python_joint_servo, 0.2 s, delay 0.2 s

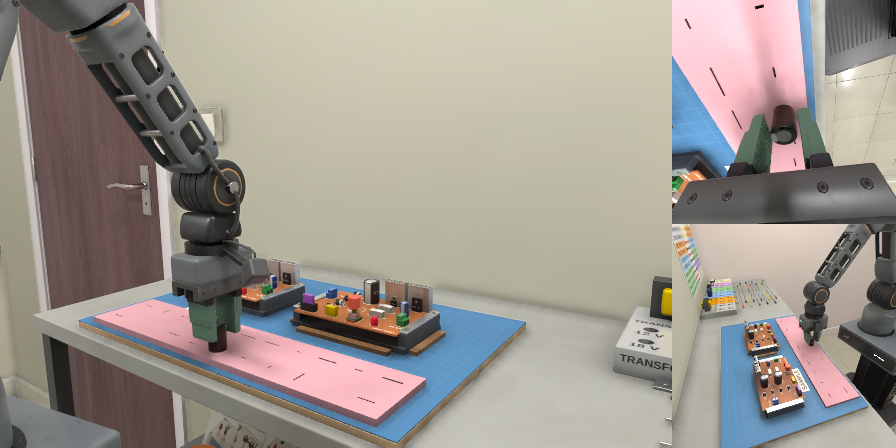R joints 8 13 131 0 36 92, 390 -49 54, 0 0 -100, -98 17 0, 30. Torso joints 493. Base. Camera -141 -496 306, 88 44 -17, 44 -90 -1
arm.servo_j([0.147, 0.230, 2.283, -0.003, 0.628, 1.602])
arm.gripper.move(0.030)
torso.move(0.493)
base.move(0.000, 0.000, 0.000)

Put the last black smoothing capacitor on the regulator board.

arm.servo_j([0.146, 0.246, 2.285, -0.003, 0.610, 1.603])
arm.gripper.move(0.000)
